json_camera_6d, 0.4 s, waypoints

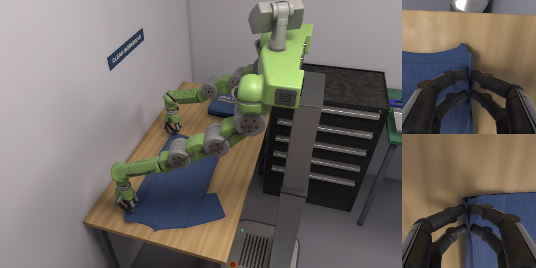R -171 -13 2066, 1 76 64, 95 20 -25, 3, tips 18 -11 144, 18 7 144, -18 9 144, -18 -9 144. L -354 357 1629, 1 76 65, -95 -20 25, 2, tips 18 10 144, 18 -8 144, -18 -8 144, -18 9 145. Base. Camera 1344, -4 -77 -63
{"right": {"position": [-0.171, -0.013, 2.066], "rotation": [0.314, -0.614, 0.724, 0.949, 0.196, -0.246], "gripper": 0.003, "thumb": [0.018, -0.011, 0.144], "index": [0.018, 0.007, 0.144], "middle": [-0.018, 0.009, 0.144], "ring": [-0.018, -0.009, 0.144]}, "left": {"position": [-0.354, 0.357, 1.629], "rotation": [-0.318, 0.613, -0.723, -0.948, -0.199, 0.247], "gripper": 0.002, "thumb": [0.018, 0.010, 0.144], "index": [0.018, -0.008, 0.144], "middle": [-0.018, -0.008, 0.144], "ring": [-0.018, 0.009, 0.145]}, "base": [0.000, 0.000, 0.000]}

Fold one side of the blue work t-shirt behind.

{"right": {"position": [-0.171, -0.013, 2.067], "rotation": [0.315, -0.614, 0.724, 0.949, 0.196, -0.246], "gripper": 0.032, "thumb": [0.018, -0.024, 0.147], "index": [0.018, 0.023, 0.147], "middle": [-0.018, 0.024, 0.146], "ring": [-0.018, -0.023, 0.146]}, "left": {"position": [-0.354, 0.357, 1.629], "rotation": [-0.314, 0.614, -0.724, -0.949, -0.202, 0.241], "gripper": 0.033, "thumb": [0.018, 0.024, 0.147], "index": [0.018, -0.024, 0.146], "middle": [-0.018, -0.024, 0.146], "ring": [-0.018, 0.023, 0.146]}, "base": [0.000, 0.000, 0.000]}
